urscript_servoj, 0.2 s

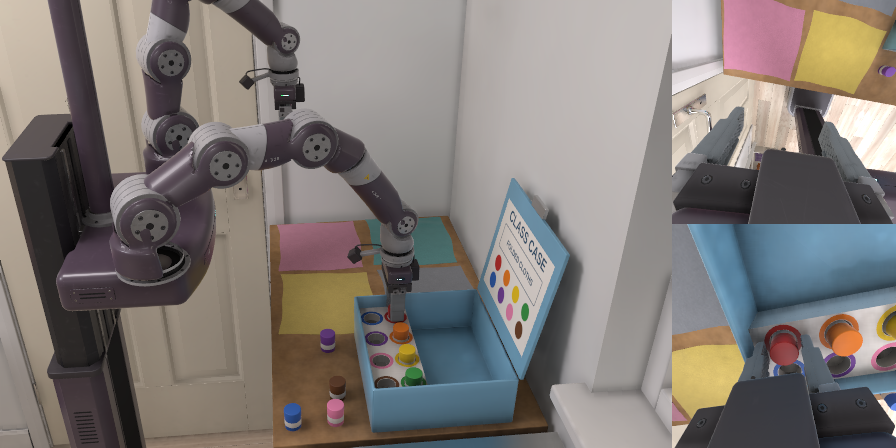R joints -17 59 17 68 -1 36 17, 526 -50 103, 0 -1 -100, 1 -100 1, 41. L joints 25 2 3 127 0 48 -25, 313 307 376, 0 0 -100, 0 -100 0, 94. Torso joints 878. Base. Camera 301 -1269 1009, 7 87 -49, 100 -9 -1
servoj([-0.2918, 1.0271, 0.3036, 1.1892, -0.0089, 0.6202, 0.2933]) # right
rq_move(145) # right
servoj([0.4372, 0.0298, 0.0527, 2.2186, 0.0008, 0.8408, -0.4378]) # left
rq_move(0) # left
set_torso([0.878])
set_base([0.000, 0.000, 0.0000])

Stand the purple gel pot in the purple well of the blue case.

servoj([-0.2915, 0.9975, 0.3029, 1.2075, -0.0088, 0.6321, 0.2929]) # right
